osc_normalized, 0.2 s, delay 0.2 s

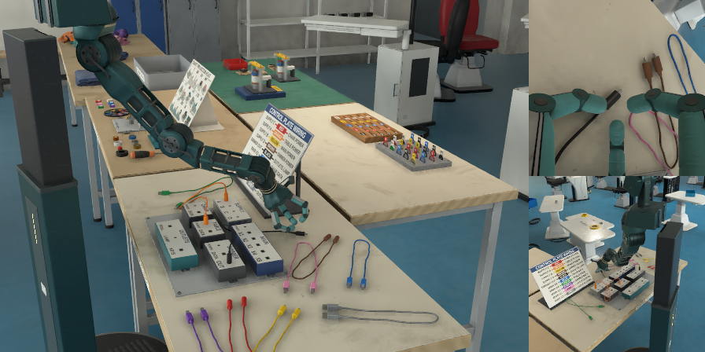R 524 -401 854, 40 -47 -79, -40 -86 31, 27, tips 0 -22 136, 19 11 137, -19 11 136. Base. Camera -607 -1788 1744, 54 75 -37, 81 -58 0

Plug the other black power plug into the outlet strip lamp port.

[-0.001, -0.004, -0.075, 0.001, 0.000, 0.007, 0.63, 0.000, 0.000, 0.000, 0.000, 0.000, 0.000, 0.000, 0.000, 0.000, 0.000, 0.000, 0.000]
